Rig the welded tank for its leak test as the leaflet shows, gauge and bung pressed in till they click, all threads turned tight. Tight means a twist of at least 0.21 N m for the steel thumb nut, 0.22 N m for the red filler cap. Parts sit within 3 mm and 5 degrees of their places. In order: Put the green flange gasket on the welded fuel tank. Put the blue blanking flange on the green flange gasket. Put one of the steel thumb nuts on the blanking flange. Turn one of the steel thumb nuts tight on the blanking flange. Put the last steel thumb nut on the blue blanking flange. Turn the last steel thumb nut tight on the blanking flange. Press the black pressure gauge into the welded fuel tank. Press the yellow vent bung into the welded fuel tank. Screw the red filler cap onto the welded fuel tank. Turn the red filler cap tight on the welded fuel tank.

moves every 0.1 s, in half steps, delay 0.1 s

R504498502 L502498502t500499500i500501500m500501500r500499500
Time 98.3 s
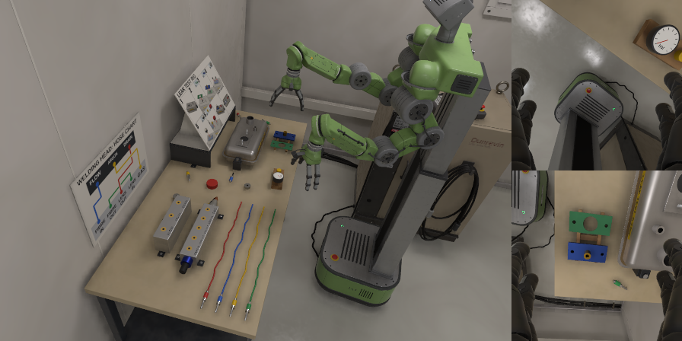C541 R553718623494600495400495508126t518426647i518574647m482574647r482426647e631678626 L568741526490599505467492594126t518574647i518426647m482426647r482574647e644711533

R509498517500502502500t500506500i500494500m500494500r500506500 L497496516500496502500t500494500i500506500m500506500r500494500
R521498545502504504500t500512500i500489500m500489500r500511500 L487490539502492506500t500488500i500512500m500512500r500488500
R534498576507510508500t500511500i500489500m500489500r500511500 L477486568507484512500t500489500i500512500m500512500r500488500
R546498603509514509500t500509499i500490499m500490499r500510499 L471482592511474517500t500491500i500511500m500511500r500489500e493520511
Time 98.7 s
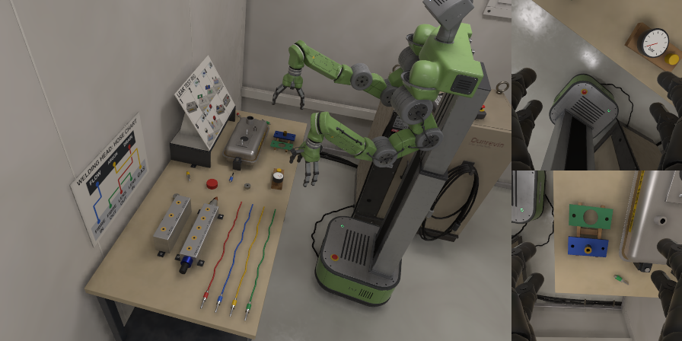C541 R556718629492600497401493510114t518435647i518565647m482565647r482435647e633679628 L565740531487599505463490593114t518565647i518435647m482435647r482565647e643711533

R553500619511518513500t500506500i500489500m500489500r500511500 L466480607516466523500t500494500i500511500m500511500r500489500
R557498622513522517500t500505500i500489500m500489500r500511500 L462480611520462525500t500495500i500511500m500511500r500489500
R555500620515524517500t500505500i500488500m500488500r500512500 L462484611520464525500t500495500i500511500m500511500r500489500
R553500619515524519500t500507500i500489500m500489500r500511500 L460488611520468523500t500493500i500511500m500511500r500489500
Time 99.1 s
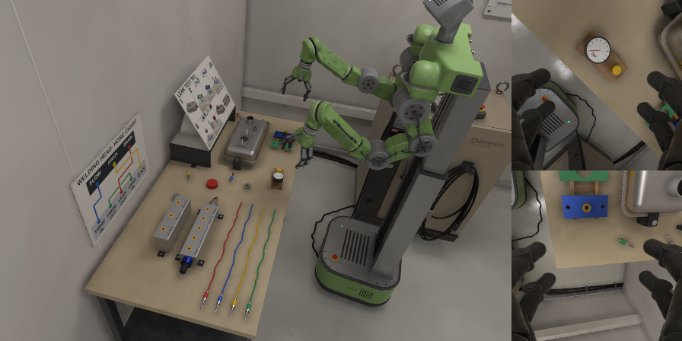C541 R566717653481598506405480523093t518443647i518552647m482552647r482448647e645686634 L557736553470595511445474579092t518556647i518448647m482448647r482551647e640718536

R553502621513524519500t500508500i500489500m500489500r500511500 L465498595517476517500t500492500i500509500m500509500r500491500
R555504620511522519500t500508500i500488500m500488500r500512500 L475508570513486509500t500491500i500505500m500505500r500495500
R555506620511520517500t500508500i500488500m500488500r500512500 L487512541506494506500t500491500i500503500m500503500r500497500
R553508621509518517500t500509500i500488500m500488500r500512500 Lt500502500i500502500m500502500r500498500
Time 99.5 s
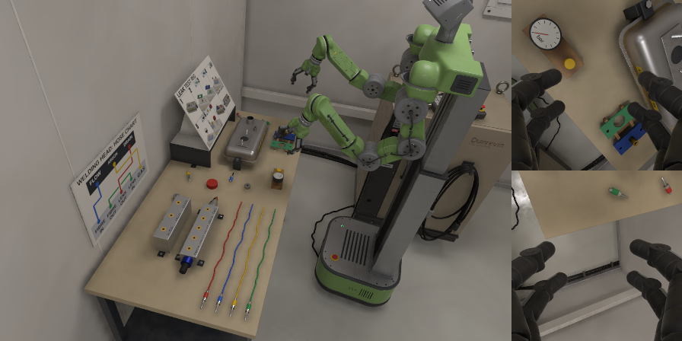C541 R577718678470594518413465535070t518453647i518538647m482538647r482462647e657694639 L550737571460591514437461567073t518546647i518458647m482458647r482542647e635724540

R545514601507514514500t500509500i500488500m500488500r500512500 Lt500495500i500516498m500516498r500484498
R536520576505508508500t500511500i500488500m500488500r500512500 L502498498t500498500i500501500m500501500r500499500
R521516543t500512500i500489500m500489500r500511500
R509506517t500512500i500494500m500494500r500506500 Lt500498500
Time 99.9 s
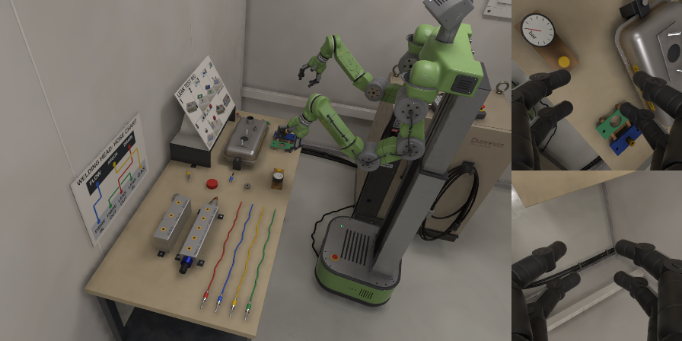C541 R585721698464590524419457541043t518465647i518524647m482524647r482476647e663701643 L550737572459590515437460567062t518542647i518465646m482465646r482535646e635725541

Rt500512500i500496500m500496500r500504500e481544513
Rt500504499i500493498m500493498r500507498e481544511
Rt500512496i500480492m500480492r500520492e481544511
Rt500504500i500501500m500501500r500499500e481542511
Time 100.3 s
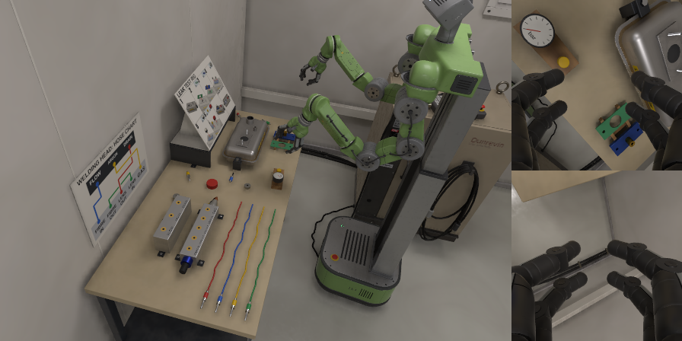C541 R585722699465590525419457540018t518479646i518513645m482513645r482487645e663702644 L550737572459590515437460567065t518541647i518460647m482460647r482540647e635725541

Rt500508499i500494498m500494498r500506498e481542511
R502498498t500498502i500511504m500511504r500489504 L504498498
Ri500507502m500507502e481544513
Re481544513
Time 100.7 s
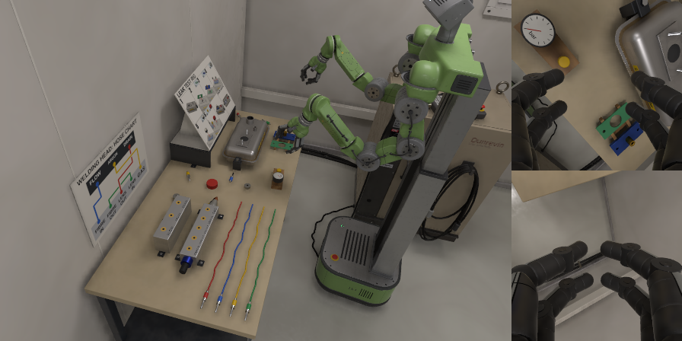C541 R585722699465590525419457540015t518483646i518514645m482514645r482486645e663702644 L550737572459590515437460567065t518541647i518460647m482460647r482540647e635725541

Re481544513
Rr500499500e481544513
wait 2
B501501500
B509505499
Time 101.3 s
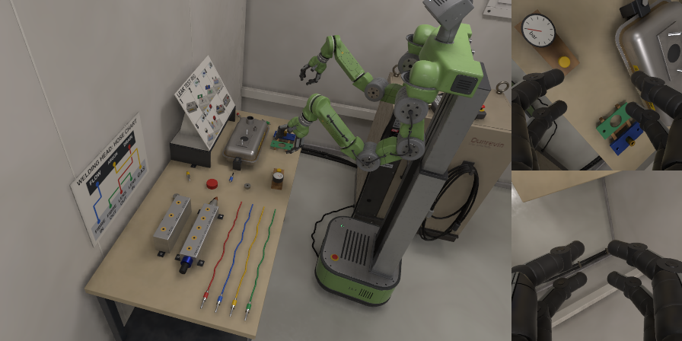C541 R585722699465590525419457540022t518481647i518519646m482519646r482481647e663702644 L550737572459590515437460567065t518541647i518460647m482460647r482540647e635725541

B521512498
R496500496 B534520497
R488504495 B542525497
B546526496
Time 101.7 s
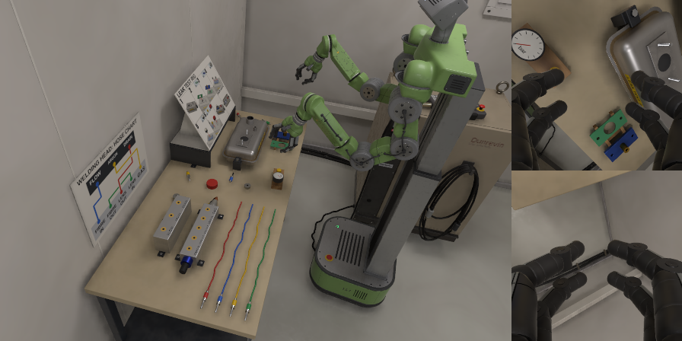C541 R574721697464590525420457541022t518481647i518519646m482519646r482481647e650702641 L538736571459590515438460567065t518541647i518460647m482460647r482540647e621725539

B542524496
B532518497
B518510499
hold
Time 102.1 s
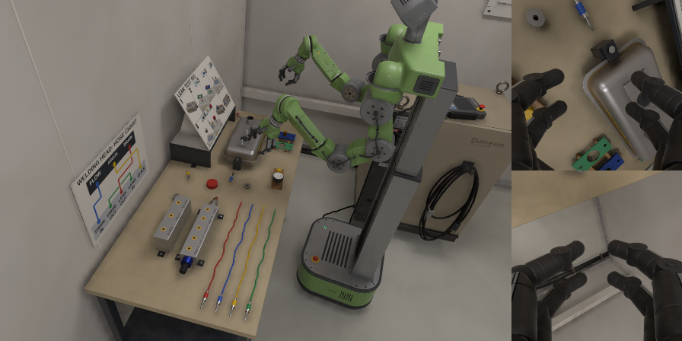C541 R556722695466590525419458542022t518481647i518519646m482519646r482481647e636702639 L519738569460590516438461568065t518541647i518460647m482460647r482540647e607725537

hold
R510496501500500502500
hold
R488504499
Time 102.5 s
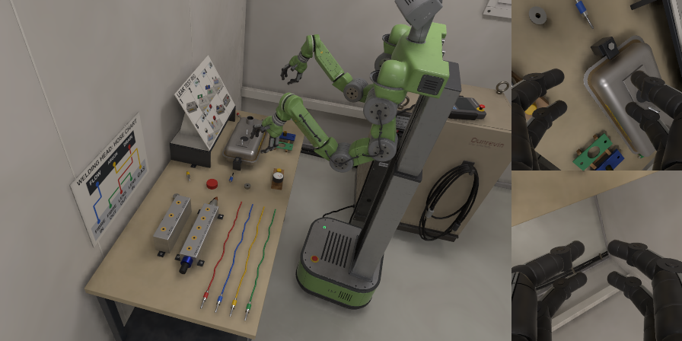C541 R560721695464590525420456542022t518481647i518519646m482519646r482481647e636702639 L523736569459590516438460568065t518541647i518460647m482460647r482540647e606725537

hold
hold
hold
hold
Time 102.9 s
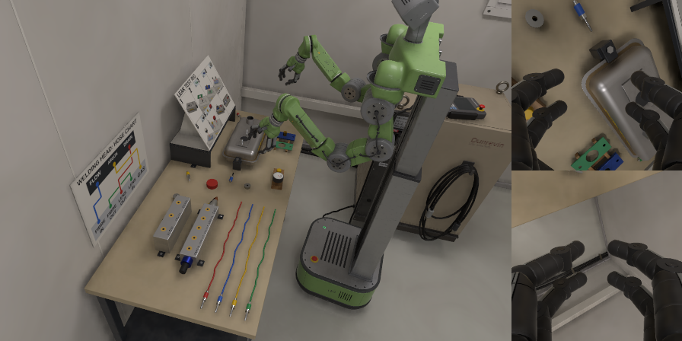C541 R557722695465590525420457542022t518481647i518519646m482519646r482481647e635702639 L520737569459590516438460568065t518541647i518460647m482460647r482540647e605725537

hold
L516512521496508502500
L530528544492518503500
L550542566484534505500
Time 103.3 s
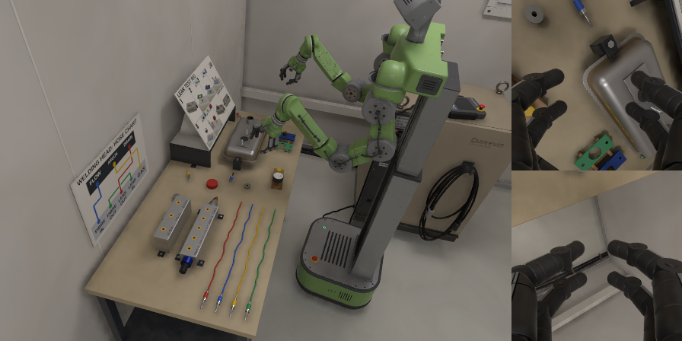C541 R558722695465590525420457542022t518481647i518519646m482519646r482481647e635702639 L523739572459590516441461571065t518541647i518460647m482460647r482540647e606725537

L563550581477548510500
L572556588473558512500
L572558590471564513500
L570558590469568511500
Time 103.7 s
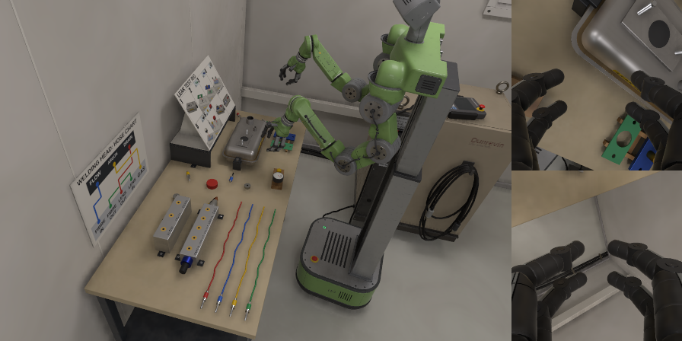C541 R558722695465590525420457542022t518481647i518519646m482519646r482481647e635702639 L536749589458590514472472592065t518541647i518460647m482460647r482540647e614729537

L568560588469568511500
L568562586473562510500
L566562585477552510500
L554554570484536505500
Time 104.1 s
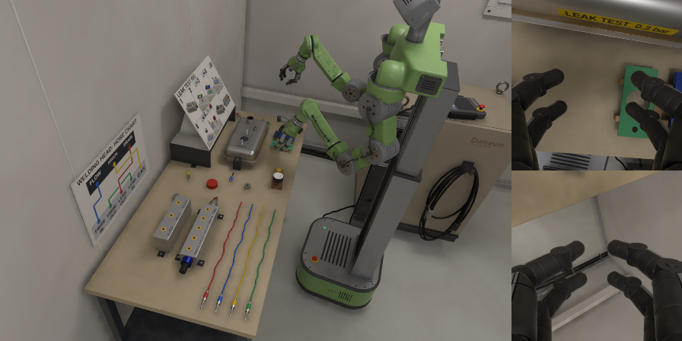C541 R558722695465590525420457542022t518481647i518519646m482519646r482481647e635702639 L550762607457589514518494598065t518541647i518460647m482460647r482540647e617730538

L538542549492522503500
L522526526
L509514509
hold
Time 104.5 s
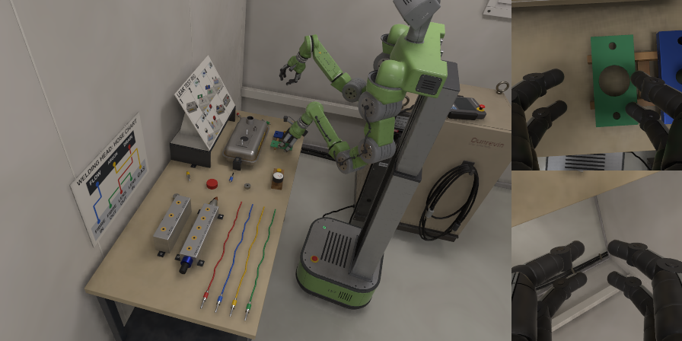C541 R558722695465590525420457542022t518481647i518519646m482519646r482481647e635702639 L557770617457589514531500595065t518541647i518460647m482460647r482540647e618732540

hold
L502500496500500500500
hold
L500498500
L493496511500496500500
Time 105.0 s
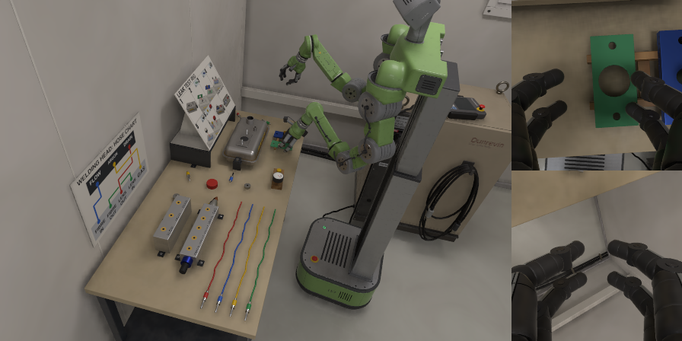C541 R558722695465590525420457542022t518481647i518519646m482519646r482481647e635702639 L557771616457589514531500595065t518541647i518460647m482460647r482540647e618732540

L484494521500492500500
L478496528500490500500
L476500528500492500500
L484508521500494500500
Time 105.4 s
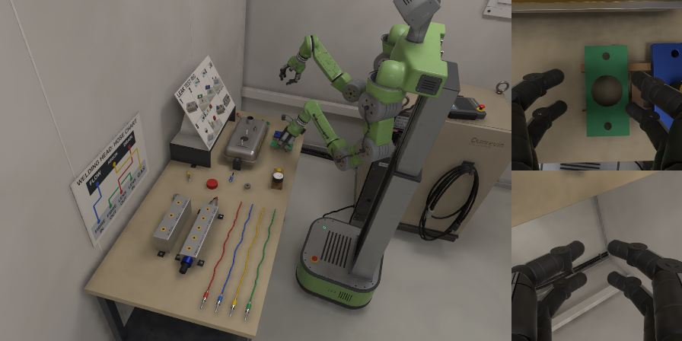C541 R558722695465590525420457542022t518481647i518519646m482519646r482481647e635702639 L554770620456589512527500596065t518541647i518460647m482460647r482540647e615731546

L491514513500496500500
L498518502
L500518498
L500516498502500502500
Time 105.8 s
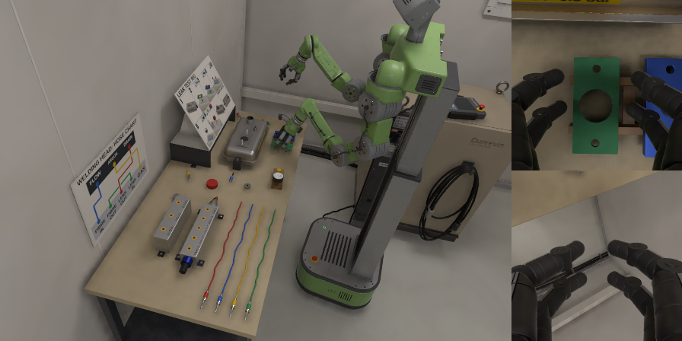C541 R558722696465590525420457542022t518481647i518519646m482519646r482481647e635702639 L551773624456589510524501597065t518541647i518460647m482460647r482540647e613731550

L500512498
hold
hold
Lt500497500i500503500m500503500r500497500
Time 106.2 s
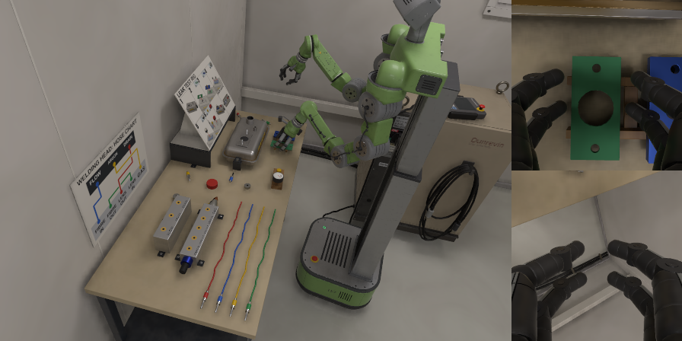C541 R558722695465590525420457542022t518481647i518519646m482519646r482481647e635702639 L551775624456589511524500597065t518541647i518460647m482460647r482540647e613731549

Lt500492500i500505500m500505500r500495500
Lt500495500
Lt500495500i500505500m500505500
Lt500496500i500505500m500505500r500495500
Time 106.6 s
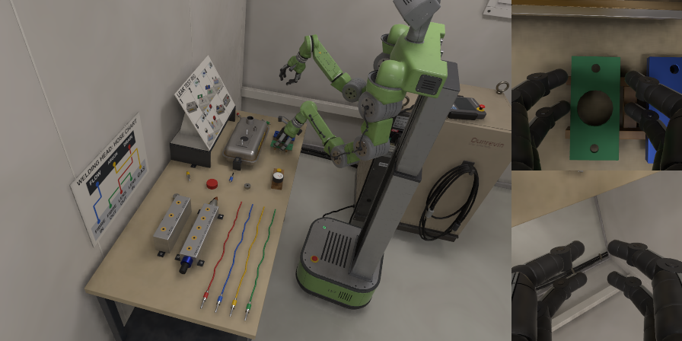C541 R558722695465590525420457542022t518481647i518519646m482519646r482481647e635702639 L551775624456589511524499597055t518535647i518464647m482464647r482539646e613731549

Li500505500m500505500r500495500
L502502496t500496499i500505499m500505499
Lt500489497i500514496m500514496r500484497
Lt500484495i500522493m500522493r500475494
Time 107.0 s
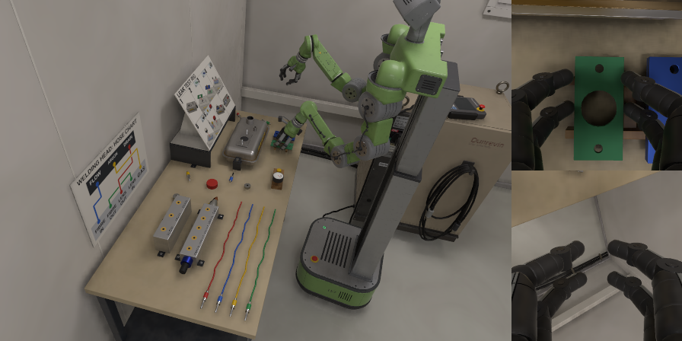C541 R558722695465590525420457542022t518481647i518519646m482519646r482481647e635702639 L551775624456589511524499597044t518530647i518470646m482469647r482537647e613731549

Lt500503500i500497501m500500501r500494500
L502500496t500509502m500499501r500493501
Lm500499501
Lr500492500
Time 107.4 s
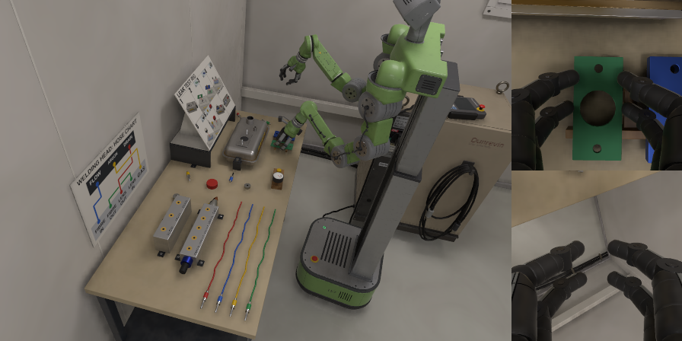C541 R558722695465590525420457542022t518481647i518519646m482519646r482481647e635702639 L551775624456589511524499597042t518530646i518471646m482467647r482535647e613731549

Lm500502500r500491500
Lr500491499
L500500496m500504499r500491499
L499488490r500491499
L496472482498498500500m500506499r500491499
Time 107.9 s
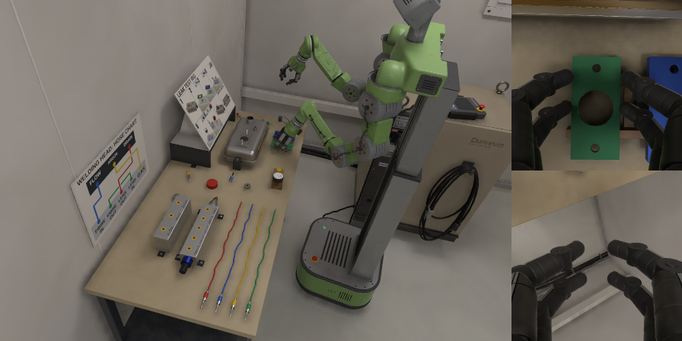C541 R558722695465590525420457542022t518481647i518519646m482519646r482481647e635702639 L551775624456589511524500597045t518530646i518470647m482466647r482532647e613731549

L491450469500490498500
L484434453501478494500m500508498r500492498
L473424442503456488500m500509498
L462418435503434484500m500510498
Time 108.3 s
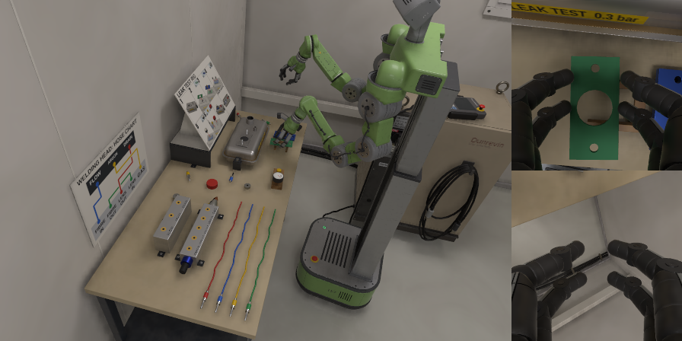C541 R558722695465590525420457542022t518481647i518519646m482519646r482481647e635702639 L548764616458590507513498599045t518530646i518470647m482465647r482531647e613730548

L453422440501422484500
L447432448499420486500m500511498r500491498
L442440455495418490500m500512498
L434446462494418497500
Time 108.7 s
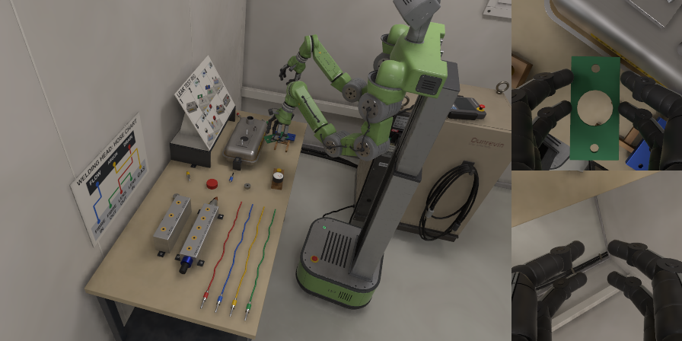C541 R558722695465590525420457542022t518481647i518519646m482519646r482481647e635702639 L539750604469594488460499592045t518530646i518470647m482466647r482532647e604721554

L425454470492418501500m500513498
L416464479490420505500m500513498r500490498
L409478492489428507500m500513498
L408490502487436509500m500513498
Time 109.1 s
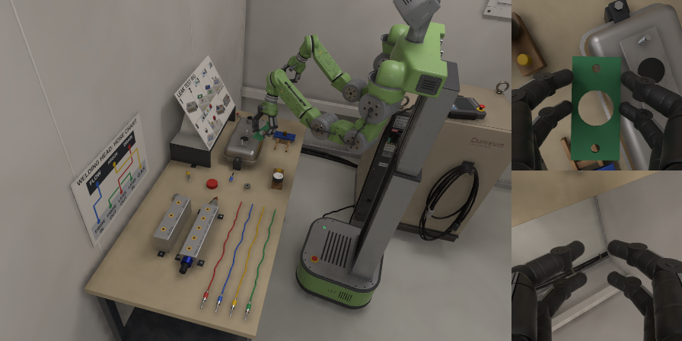C541 R558722695465590526420457542022t518481647i518519646m482519646r482481647e635702639 L520741599483592465413503550045t518530646i518470647m482467647r482532647e584703568

L416500509489450509500m500514497r500488497
L433510514493468509500
L457512512499486508500m500514497
L481510508501496506500m500515497r500487497
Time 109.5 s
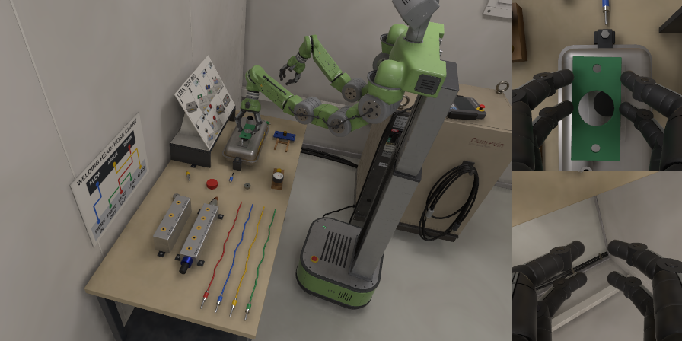C541 R558722696465590525420457542022t518481647i518519646m482519646r482481647e635702639 L506743601490589455403502525045t518530646i518470647m482468647r482533647e571696577

hold
L502502498r500486497
Lm500515497
Lm500516497r500485497
